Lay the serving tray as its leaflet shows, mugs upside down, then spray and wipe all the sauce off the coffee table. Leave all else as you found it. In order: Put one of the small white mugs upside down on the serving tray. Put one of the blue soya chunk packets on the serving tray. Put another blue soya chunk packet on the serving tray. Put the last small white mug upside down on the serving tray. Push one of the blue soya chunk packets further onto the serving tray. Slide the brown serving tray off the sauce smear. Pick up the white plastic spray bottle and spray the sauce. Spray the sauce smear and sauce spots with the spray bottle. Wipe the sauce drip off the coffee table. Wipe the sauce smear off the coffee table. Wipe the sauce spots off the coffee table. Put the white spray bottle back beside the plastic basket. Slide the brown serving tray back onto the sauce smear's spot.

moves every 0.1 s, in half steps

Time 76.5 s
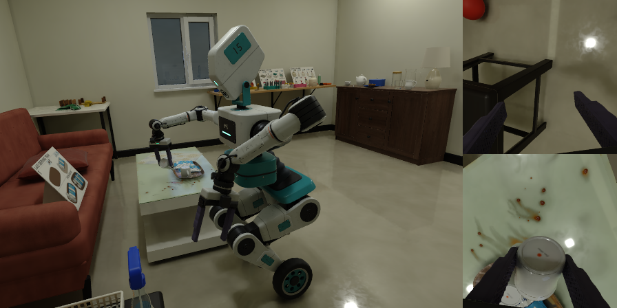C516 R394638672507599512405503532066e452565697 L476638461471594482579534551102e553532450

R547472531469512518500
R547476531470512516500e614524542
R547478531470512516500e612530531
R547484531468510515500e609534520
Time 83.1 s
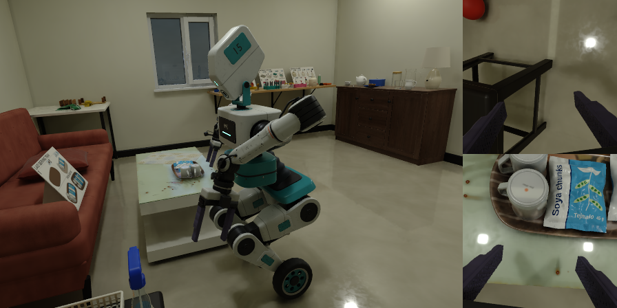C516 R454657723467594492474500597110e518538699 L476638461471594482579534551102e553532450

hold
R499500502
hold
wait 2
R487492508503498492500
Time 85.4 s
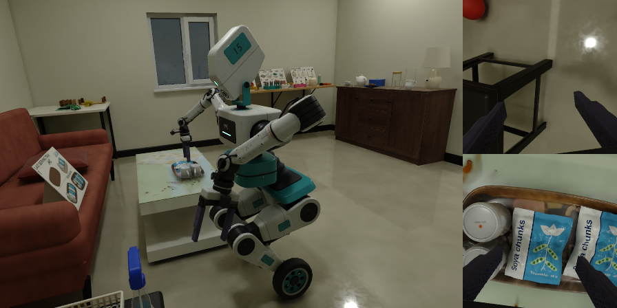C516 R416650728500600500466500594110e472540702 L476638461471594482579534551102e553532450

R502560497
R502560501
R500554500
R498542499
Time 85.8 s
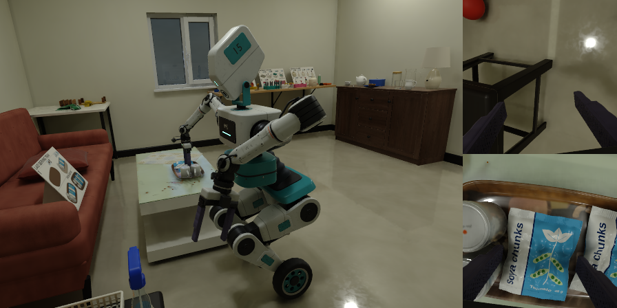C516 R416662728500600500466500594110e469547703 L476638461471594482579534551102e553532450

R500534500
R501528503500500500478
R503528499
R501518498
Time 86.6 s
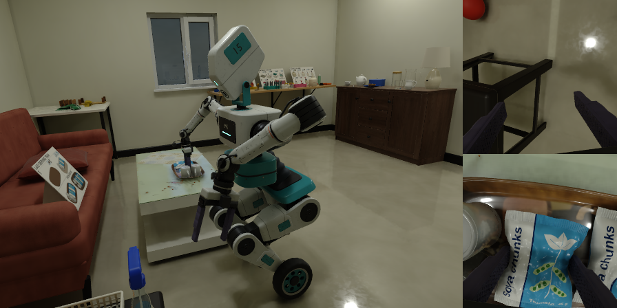C516 R416669727500600500466500594088e467551703 L476638461471594482579534551102e553532450

hold
hold
R493500500
R487500498
R484500499
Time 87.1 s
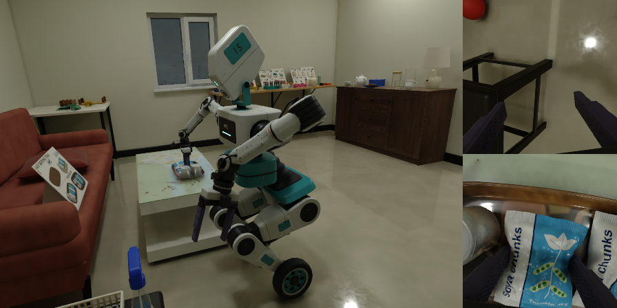C516 R414669727500600500466500594088e467552703 L476638461471594482579534551102e553532450

R487498498500500500514
R489500498
R494500498
hold
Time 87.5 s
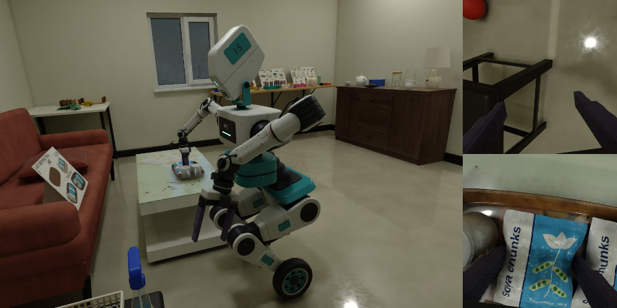C516 R412669727500600500466500594102e466554703 L476638461471594482579534551102e553532450

hold
hold
hold
R500474500
R500446500
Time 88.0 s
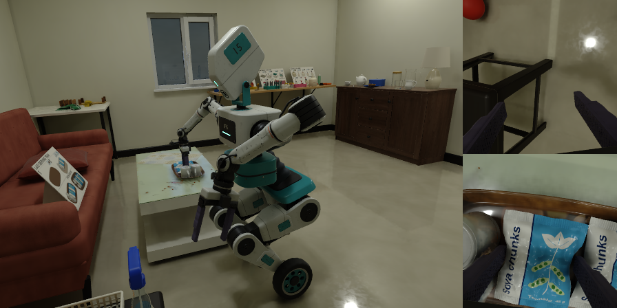C516 R413665727500600500466500594102e466552703 L476638461471594482579534550102e553532450

R499426502
R503420499500500500508
R513416499499500502500e539446495
R526416498498502506500
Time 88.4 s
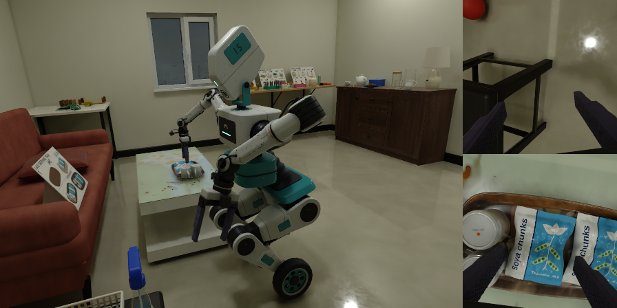C516 R414647727498600500467499594102e472541702 L476638461471594482579534551102e553532450

R550426497495502511500
R571438494493504517500
R585462494491506521500
R594490493491506521500
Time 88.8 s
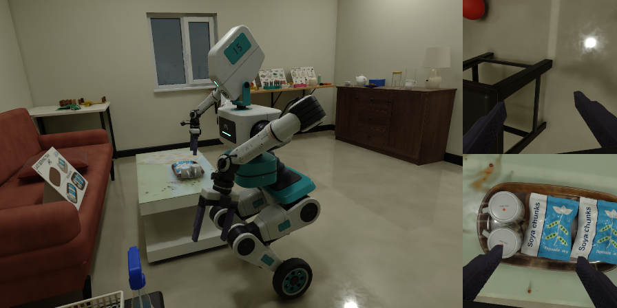C516 R430636726484599496470499595110e492527699 L476638461471594482579534551102e553532450

R588528491492504519500
R578556494493504517500
R568572495493504514500
R561576495494504513500
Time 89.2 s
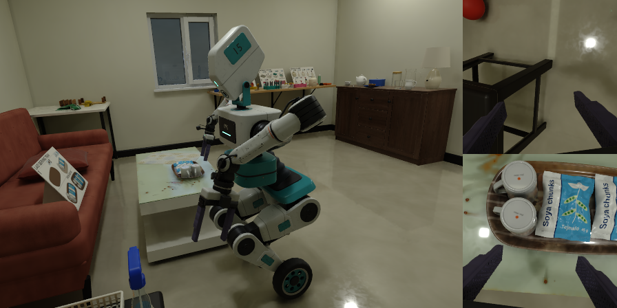C516 R447648724471595492473500596110e511532698 L476638461471594482579534551102e553532450

R547564498496504509500
R533548498498502506500
R517524499
R506508502
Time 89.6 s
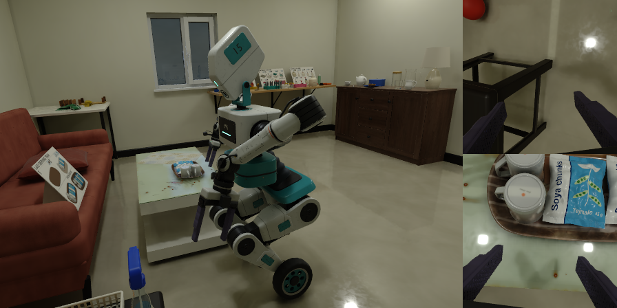C516 R453657724467594491474500597110e518540699 L476638461471594482579534551102e553532450

hold
hold
hold
R494522498
R486544496
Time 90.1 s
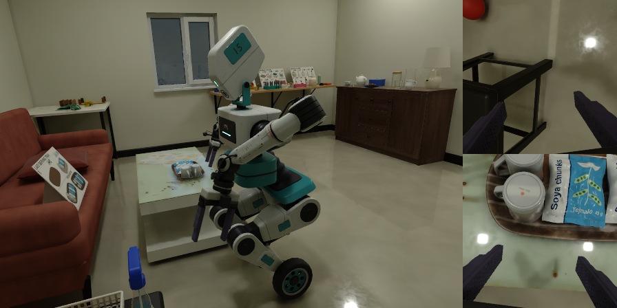C516 R453659724467594492474500597110e517541700 L476638461471594482579534551102e553532450

R483552493
R483548496
R479532496
R476516493
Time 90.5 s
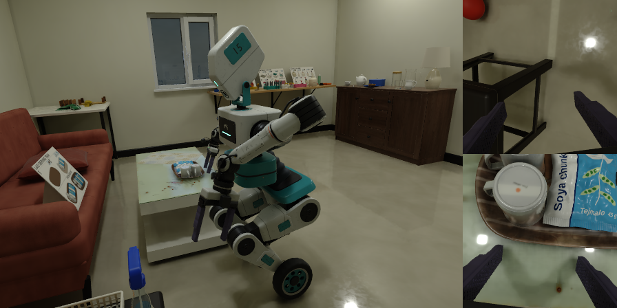C516 R448669722467594491474500597110e511547704 L476638461471594482579534550102e553532450

R477504494500502500500
R474502495
R467500499
R461498501
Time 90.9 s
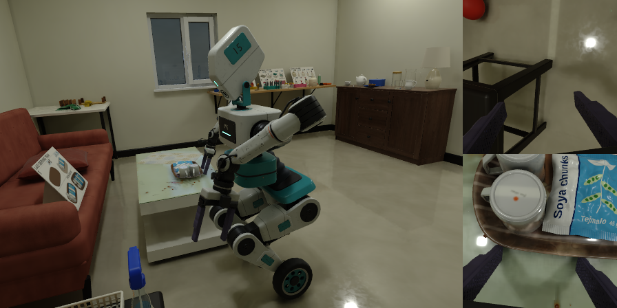C516 R442669722467594491475500597110e506547705 L476638461471594482579534550102e553532450

R454498501
R444498501
R440500501
R441500499
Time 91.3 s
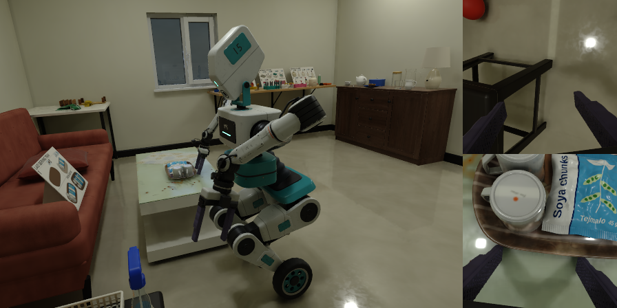C516 R431669722467594491475500597110e497549707 L476638461471594482579534551102e553532450

R441500499e466516504
R442500500e466520504
R440498501e463516502
R442498500e460512499
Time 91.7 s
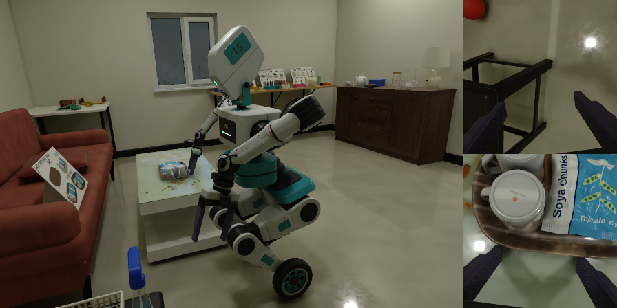C516 R418669722467594491475500597110e489552707 L476638461471594482579534550102e553532450

R441500502
R441500502
R440500501
R442500500
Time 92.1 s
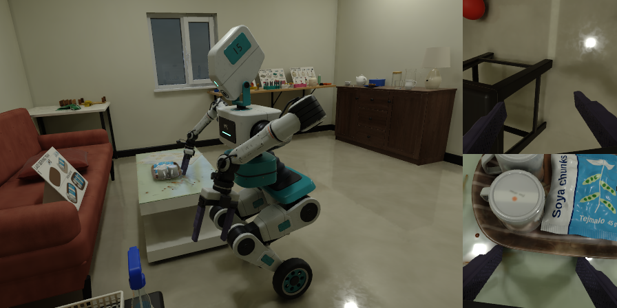C516 R405669722467594491475501597110e480556707 L476638461471594482579534551102e553532450

R442498500
R442498500
R444498501
R448500502
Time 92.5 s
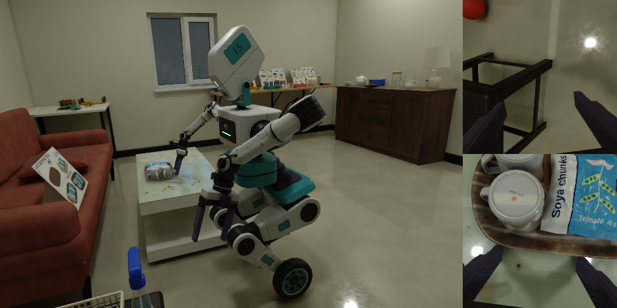C516 R393669723467594491475501597110e471561705 L476638461471594482579534551102e553532450

R457500500
R467500499
R483500501
R494500501
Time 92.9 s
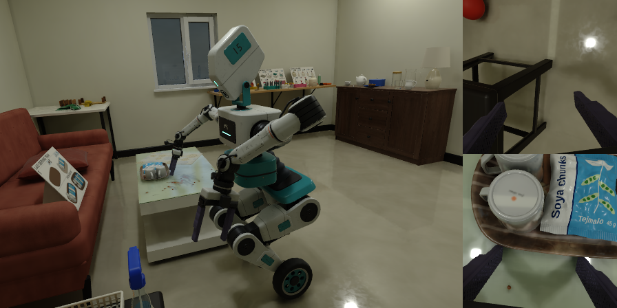C516 R386669723467594491475500597110e466564704 L476638461471594482579534551102e553532450

hold
hold
R514476504 L485496483508500506500
R528452504 L468490462517498511500
R537436491500496500500 L454486446522498517500
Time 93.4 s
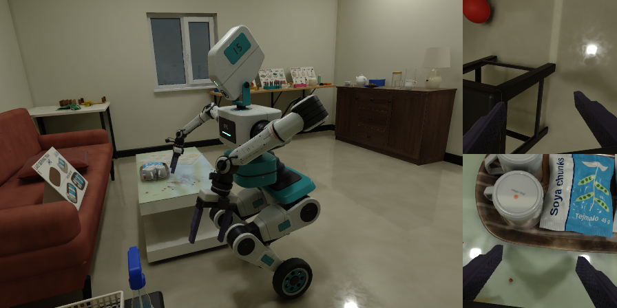C516 R389664723467594492475500597110e470561705 L472637457468594488578534553102e555533451

R537440467500490500500 L444482436527498520500
R530450433500486500500e550466507 L441480434529498522500
R518464404498482499500 L443480441529498522500
R512472392498480499500 L446478452528498523500
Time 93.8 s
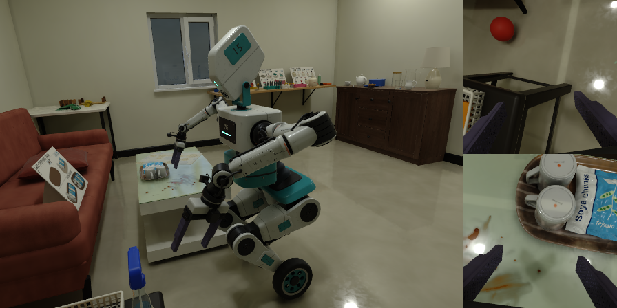C516 R395653710468594489466500594110e481553707 L460633444454588507572532562102e561546447

R513474393500480500500 L447476460528498523500e513630484
R513474393500480500500 L453476469529498524500e504650493
R514472392498480499500 L457480478531498523500e489634502
R514474392498480499500 L458478494529498522500e479594506
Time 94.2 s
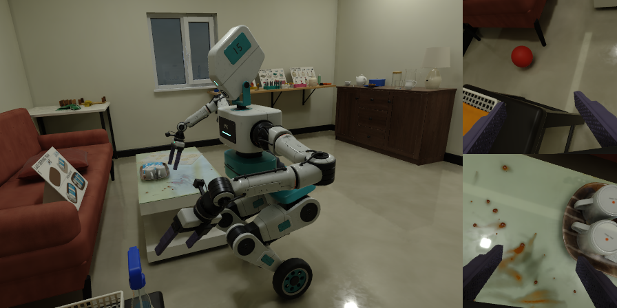C516 R397647686470594484452499588110e483548706 L450628437439575526565529570102e561575446

R513474393498480499500 L460474509528498523500e479564506
R513474391498480499500 L468476522529496522500
R513474391498480499500 L473476533529496522500
R514474392498480499500e477522502 L476474547529498522500
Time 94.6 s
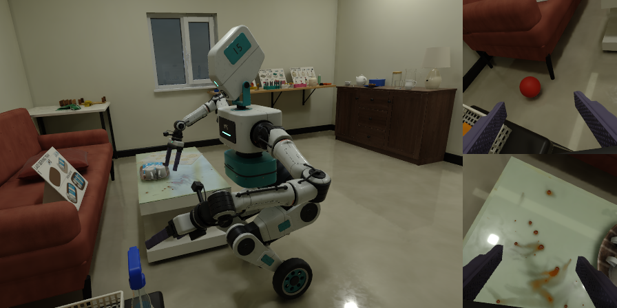C516 R400641663473594480440499580110e481548706 L442622441428557539560523577102e559587448

R515472395497480501500 L480474559531498523500
R513472393497480501500 L484474571529498524500
R514474392500480500500 L489474582531498523500
R513474391500478500500 L492472591531498523500
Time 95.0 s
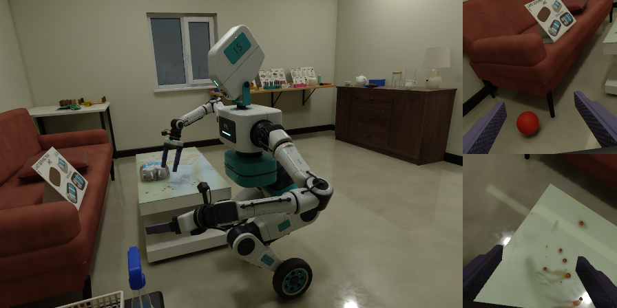C516 R403636642475594476430500571110e473554705 L439617454420537547556515582102e563597453

R513474393498480499500 L496472596531498523500
R513474393498480499500 L497472602531498523500
R513474398500480500500 L499474603529500522500
R512478417500484500500 L501480585522500517500
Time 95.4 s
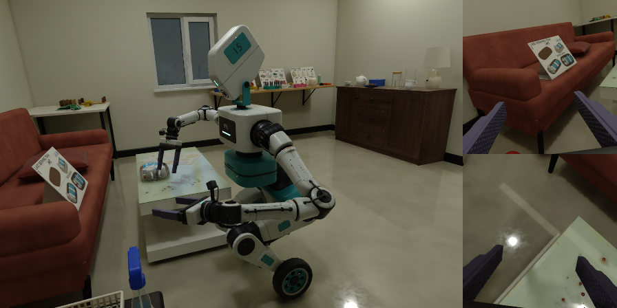C516 R406629616480594473418499558110e457567700 L438611478415509552552504585102e568610464

R509484439500488500500 L502484562516500513500
R505492467 L501492534510500507500
hold
hold
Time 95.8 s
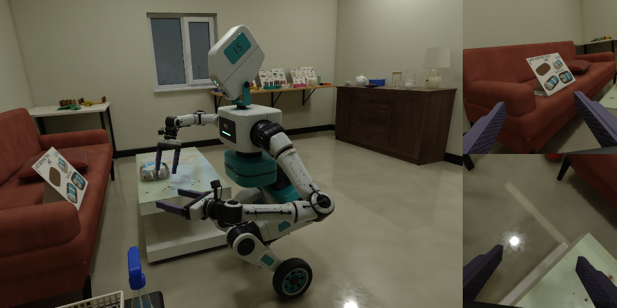C516 R407627608481594472415499553110e449572695 L439609487414500551551500586102e569615469

hold
hold
hold
B503500505
